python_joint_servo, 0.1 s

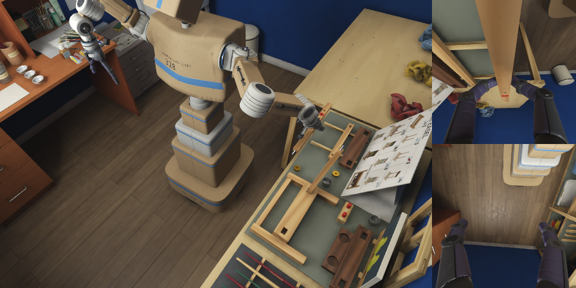R joints 155 25 -122 108 -74 52 74, 337 -231 331, 0 0 -100, 0 100 0, 126, tips 0 -74 146, 0 74 147. L joints 110 33 106 121 28 13 -159, -52 596 99, -57 4 -82, -7 -100 -1, 17, tips 0 17 145, 0 -16 145. Torso joints 435. Base. Camera 871 766 1100, -48 -39 -79, -56 83 -6
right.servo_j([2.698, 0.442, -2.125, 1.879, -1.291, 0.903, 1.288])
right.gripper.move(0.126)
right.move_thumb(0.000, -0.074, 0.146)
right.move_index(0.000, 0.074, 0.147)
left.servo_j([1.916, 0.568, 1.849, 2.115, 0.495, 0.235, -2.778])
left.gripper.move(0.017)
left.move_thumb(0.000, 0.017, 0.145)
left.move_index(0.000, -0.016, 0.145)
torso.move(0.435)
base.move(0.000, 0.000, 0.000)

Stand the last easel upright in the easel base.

left.servo_j([1.917, 0.560, 1.846, 2.126, 0.496, 0.238, -2.779])
left.gripper.move(0.002)
left.move_thumb(0.000, -0.012, 0.128)
left.move_index(0.000, 0.027, 0.117)
